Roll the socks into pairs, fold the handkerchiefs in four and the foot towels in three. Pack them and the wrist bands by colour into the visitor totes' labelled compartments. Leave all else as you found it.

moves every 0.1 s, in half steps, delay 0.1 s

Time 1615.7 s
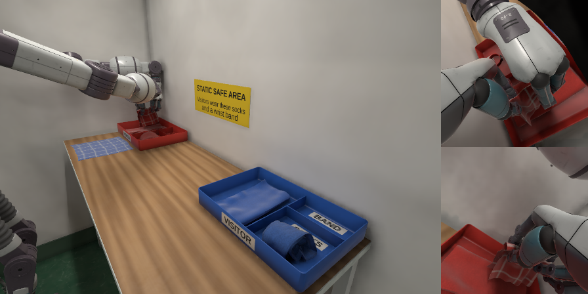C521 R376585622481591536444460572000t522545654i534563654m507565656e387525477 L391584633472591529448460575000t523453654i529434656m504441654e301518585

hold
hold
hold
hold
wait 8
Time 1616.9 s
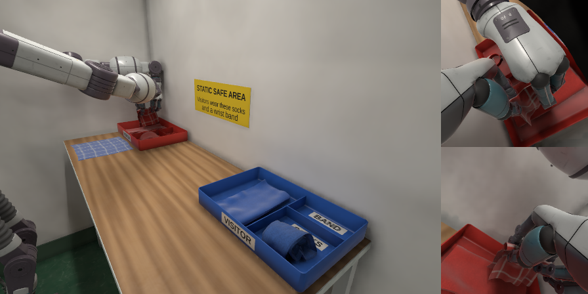C521 R376585622481591536444460572000t522545654i534563654m507565656e387525477 L391584633472591529448460575000t523453654i529434656m504441654e301518585

hold
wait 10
R496502503500500502500 L497500506502500502500
R491504511e492492513 L492502513
R486508516e487488521 L488504519
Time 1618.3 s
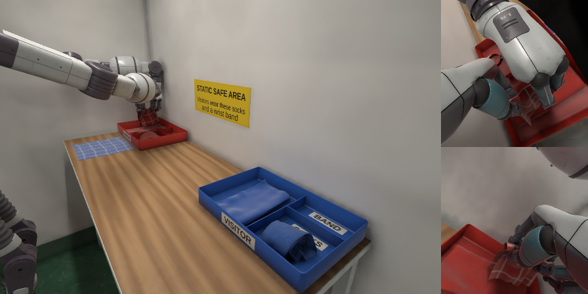C521 R375585623480591537444459572000t522545654i534563654m507565656e386525479 L391584634471591530448459575000t523453654i529434656m504441654e301518585

R485508522502500500500e481490524 L485506522
R481508524 L483506526
R481510524 L481506526502502500500
R481512524 L483508524
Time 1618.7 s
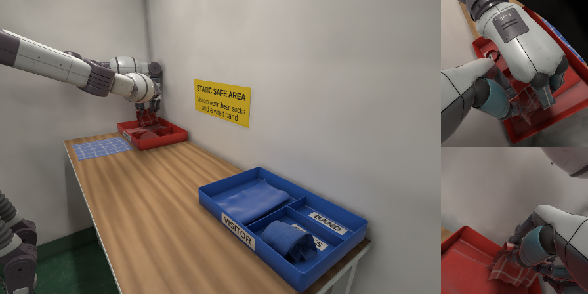C521 R372586628480591537444458572000t522545654i534563654m507565656e380523484 L387585639471591530448459575000t523453654i529434656m504441654e300517586

R481514524 L483512524
R483514520 L485512522
R486514516 L488512519
R490512513 L492508513
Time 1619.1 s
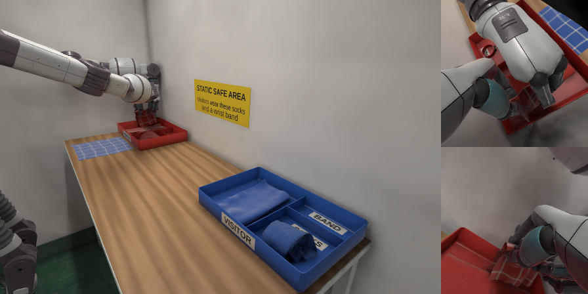C521 R368589632480591537444458572000t522545654i534563654m507565656e373524490 L384588643471591530449458575000t523453654i529434656m504441654e300517586

R493510509 L495506509
L497502506
R498502500
L502500500
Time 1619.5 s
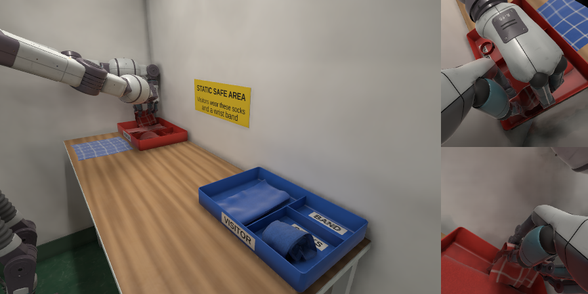C521 R367590634480591538444458572000t522545654i534563654m507565656e370523493 L382589645471591531449458575000t523453654i529434656m504441654e301517586

hold
hold
hold
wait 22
R505502495 L504500497
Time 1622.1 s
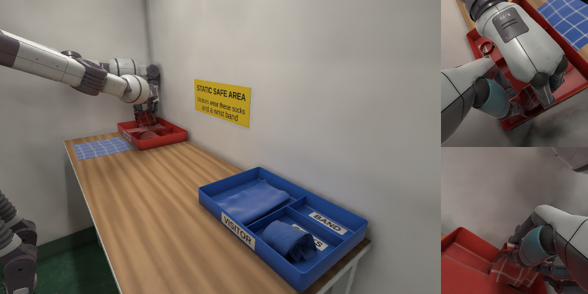C521 R367591634480591538444458572000t522545654i534563654m507565656e370523492 L382589645471591531449458575000t523453654i529434656m504441654e301517586

R507504489 L507502491
R512504485 L512504485
R512504481 L514504484
R515504480 L516504482e506498497
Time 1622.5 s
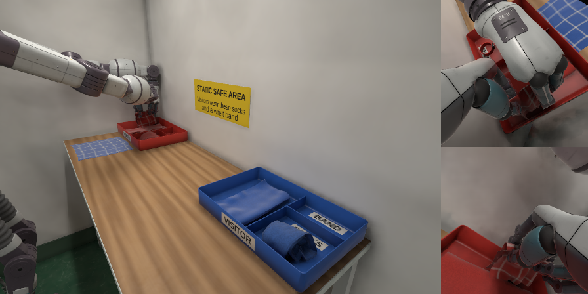C521 R369591632480591538444458572000t522545654i534563654m507565656e373525489 L384590643471591531449458575000t523453654i529434656m504441654e301518585

R515508478 L517506480e506498497
R513508479502500502500 L517506480e507502495
R515512480 L515510480500500500500e507508495
R512512481 L515512480
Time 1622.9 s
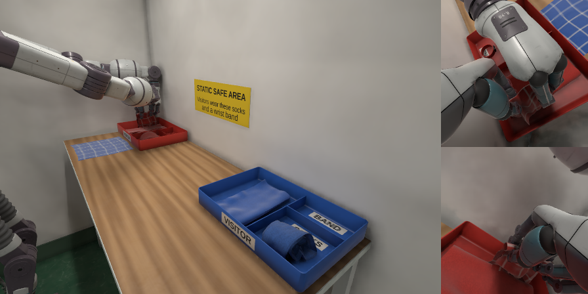C521 R372593627480590538445457571000t522545654i534563654m507565656e377527485 L387592639471591531449458575000t523453654i529434656m504441654e302518584

R514512482 L514512482
R512512483 L514512484
R508512485 L512512485
R507510489 L507510489
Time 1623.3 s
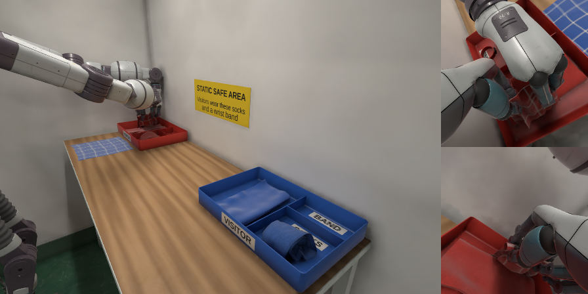C521 R374595624480590538445457571000t522545654i534563654m507565656e379529482 L390594635471591531449458575000t523453654i529434656m504441654e303520583

R507506491 L505506493
R502504496
hold
hold
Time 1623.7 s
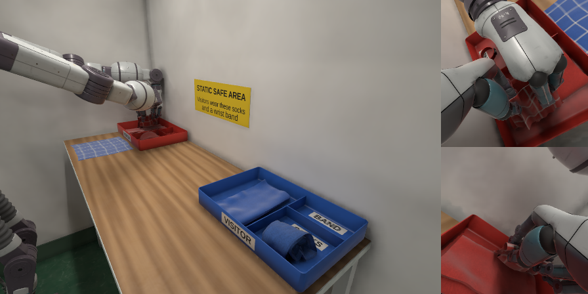C521 R375596623480590538445457571000t522545654i534563654m507565656e380530481 L390595634471591531449458575000t523453654i529434656m504441654e303520582

hold
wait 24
R503502494 L504502497
R507502489 L507504491
R510504485e518498486 L512504485
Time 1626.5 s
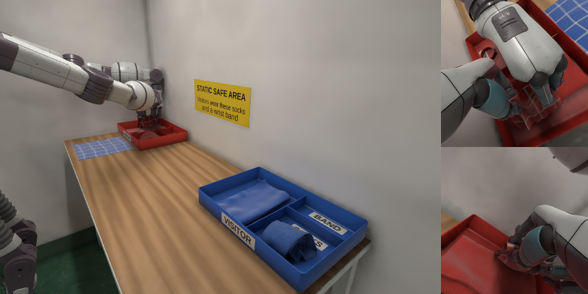C521 R376596622480590538445457572000t522545654i534563654m507565656e381530480 L391596633471591531449458575000t523453654i529434656m504441654e304521582

R510504483 L514504484
R514508482 L514506482
R512512481 L514510482
R510514483 L512514483
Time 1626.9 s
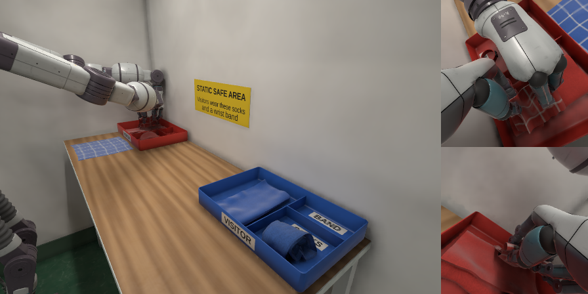C521 R378598619480590538445457571000t522545654i534563654m507565656e384531476 L394597629471591531449458575000t523453654i529434656m504441654e305522580

R510516485 L512514487
R512520485498500500500 L509518489
R510520485 L512520487
R510518487 L509520489
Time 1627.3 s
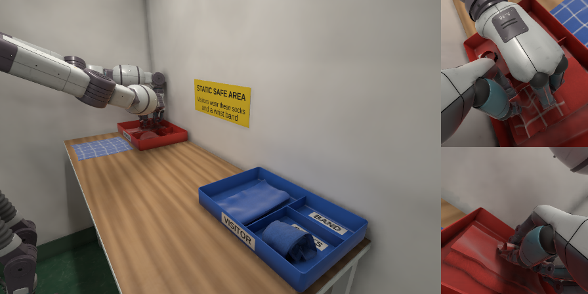C521 R381601616480590538444458572000t522545654i534563654m507565656e384532474 L396601627471591531449458575000t523453654i529434656m504441654e307523578

R507520489498500498500 L509520489498500500500
R505520491496500498500 L507518493496500498500
R503518492 L505514495
R501514494496500500500 L503512494498500498500
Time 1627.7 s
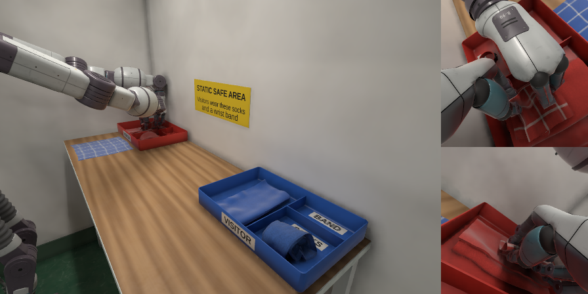C521 R382605614481591536444459572000t522545654i534563654m507565656e384534474 L397604625472591529448460576000t523453654i529434656m504441654e309524576

R500512496 L505510495498500498500
L504506498
L502502500
hold
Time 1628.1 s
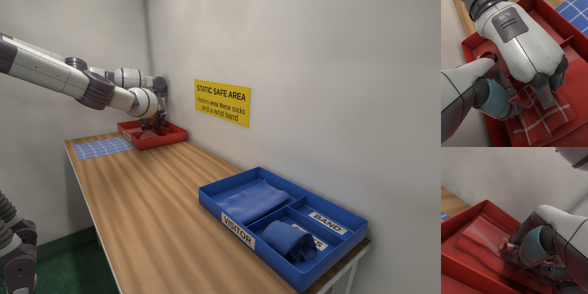C521 R383607613481592535444460573000t522545654i534563654m507565656e383534474 L398606624472592528448461576000t523453654i529434656m504441654e310525576

R498500500500500498500
hold
hold
hold
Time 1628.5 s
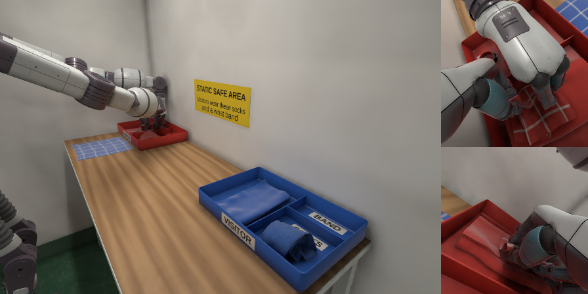C521 R382607613482592535443461573000t522545654i534563654m507565656e384534474 L398606624472592528448461576000t523453654i529434656m504441654e310525576

hold
R500500498498500500500 L502498500498500500500
R502500496496500498500t502527489i495489494m499492494 L502498498496500498500t502475489i500516493m502502497
R503498494496502498500t500505496i497506499m499508497 L502498496496500498500t500497496i501497498m501487500
R503498494496502498500t500487499i499515500m499519498 L502500496496500498500t499515499i500484499m500479500
R502498496496500498500t501482500i499520500m500518500 L502498496496500498500t498518500i500482500m501483500
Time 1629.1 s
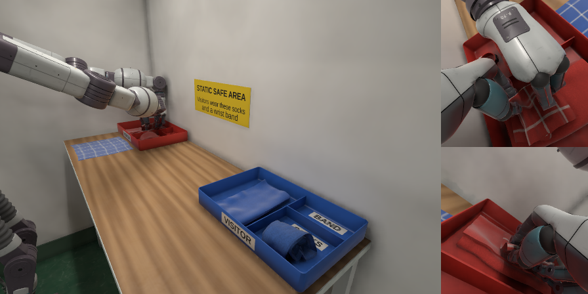C521 R383607612483593533444463574001t521547652i531567654m506570654e385533473 L398606623474593526447463577000t523452652i530431655m505433653e310525576

R504498497496500498500i498518501m500514501 L502498496496500498500t499518501i500484500m501484501
R502498496496500498500t500493500i498509500m500505500 L502500496496500498500t500507501i500494500m501492501
R502498496496500498500t500499500i500502500m500501500 L502500496496500498500
R502496496496500498500 L502496496497500496500t500499500
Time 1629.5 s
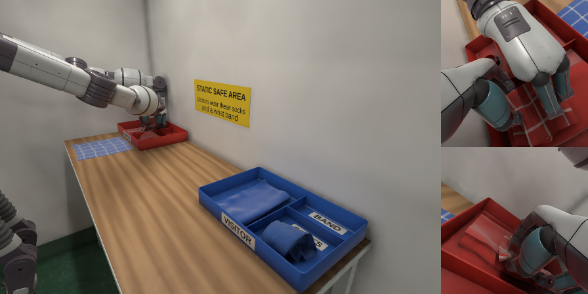C521 R383606611485594531443466575036t522530653i529586654m506586654e387531473 L399606622475594524447466578036t521471653i530414655m506414654e310525576

R502498496496500498500 L502498496497500496500
R502500496496500498500 L502500496496498498500
R502498496496500498500 L502498496496498498500
L502498498
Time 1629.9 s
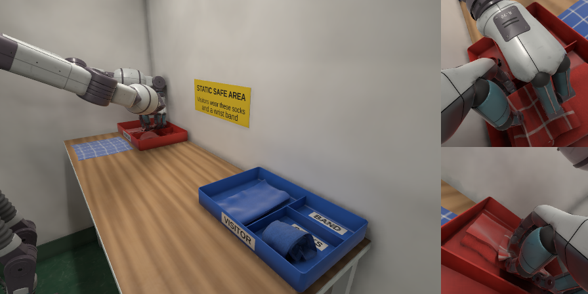C521 R384606610487595528442469576035t522530653i530586655m506586655e388530473 L400605622477595521445470578035t522469653i530414655m506414655e309525576

hold
hold
hold
hold
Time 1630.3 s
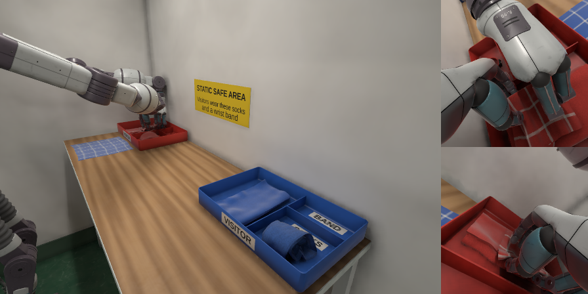C521 R384606610487595528442470576035t522530653i530586655m506586655e388529473 L400605621478595520445471578035t521469653i530414655m506414655e309525576

hold
hold
L498498498
hold
hold
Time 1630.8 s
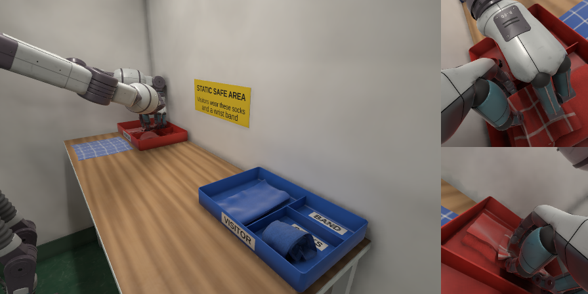C521 R384606610487595528442470576035t522530653i530586655m506586655e388529473 L400605621478595520445470578035t521469653i530414655m506414655e308526576

hold
R500500500498500498500t500498500i500501500m500502500 L502500500498500500500t500502500i500498500m500499500
R500498500496500498500t500495500i500505500m500505500e508484503 L500500500496500498500t500506500i500495500m500495500
R500496500496500498500t500494500i500506500m500506500e507482505 L500498500494500497500t500506500i500494500m500494500
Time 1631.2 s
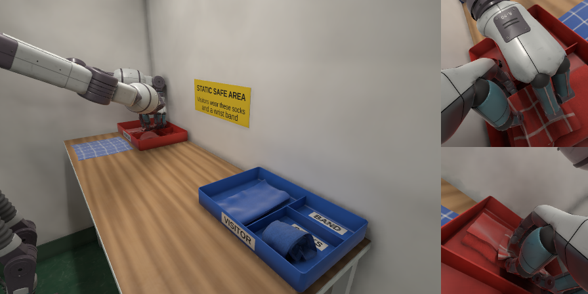C521 R384606610488596527442472576039t521528653i530588655m506588655e389528473 L400605621479596519445472578039t521472653i530412655m506412655e309525576

R500496500494502497500m500504500e505484505 L498500500494500497500i500496500
R498494500495500495500 L500498500495500495500
R500492500495500495500 L498500500495500495500
R500496500495500495500 L498500500494500497500
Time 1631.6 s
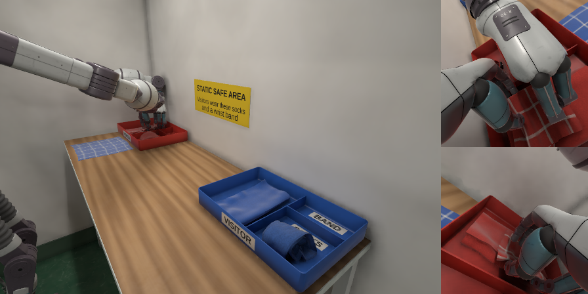C521 R384605610491597523441476577047t521524653i530592655m506592655e390525474 L399605621481597515444477580047t521475653i530408655m506408655e308525576

R498496502494500497500 L500498500494500497500
R500496500495500495500 L500496500495500495500
R502496500495500495500 L498498500495500495500
R500492500495502495500 L498498500494500497500
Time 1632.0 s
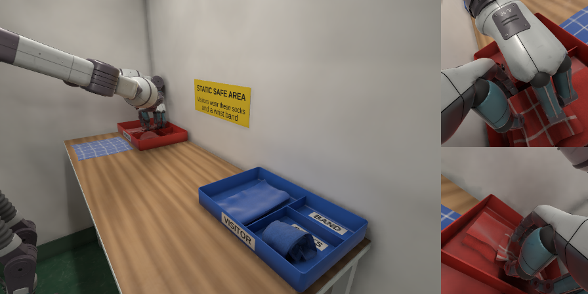C521 R385604610494598519441481578047t521524653i530592655m506592655e390522475 L399604621484598511444481580047t521475653i530408655m506408655e308525576

R498490500494502497500 L500494500494500497500
R500488498494500497500 L500490500494500497500
R500486500 L500488502496500498500
R498482500496500498500 L500484502496500498500
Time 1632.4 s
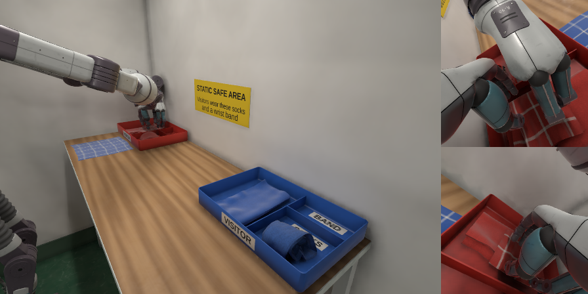C521 R384602610496599516441485579047t521524653i530592655m506592655e391519476 L400603621486599508443486581047t521475653i530408655m506408655e309525577

R498482500 L502480500496498498500
R500480500498500498500 L500480500
R500482498498500498500 L500482500498500498500
R500482500496500498500 L502484502496500498500
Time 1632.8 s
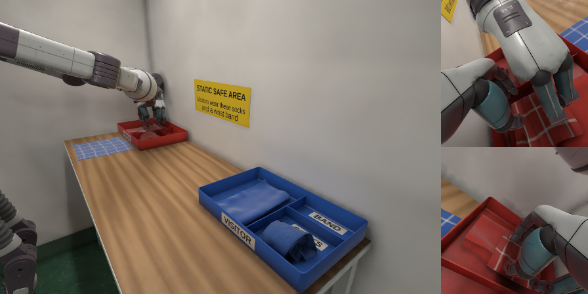C521 R384598609498599514441487580047t521524653i530592655m506592655e393515476 L400599621487599506443488581047t521475653i530408655m506408655e307524578

R498484500 L502484502
R496488500 L502488500
R500492500 L498492500
hold
